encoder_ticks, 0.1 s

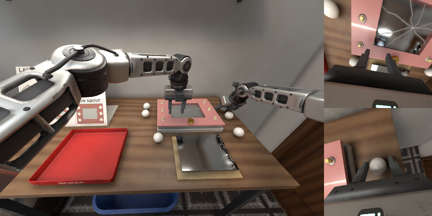R joints 93 32 -115 49 -78 42 10, 695 -303 793, 53 7 -85, 13 -99 0, 57. L joints 104 -2 -110 52 114 -83 58, 536 -17 872, 0 0 -100, 13 -99 0, 46. Torso joints 287. Base. Head 6 35. Camera 127 9 1176, 81 8 -58, 10 -100 0
3104,2416,736,2610,1166,2526,2158,57,3233,2026,799,2645,3340,1102,2709,46,287,0,0,2048,2113,2452

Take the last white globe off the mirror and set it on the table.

3103,2414,737,2606,1168,2528,2155,58,3233,2026,799,2646,3340,1102,2710,42,287,0,0,2048,2113,2452
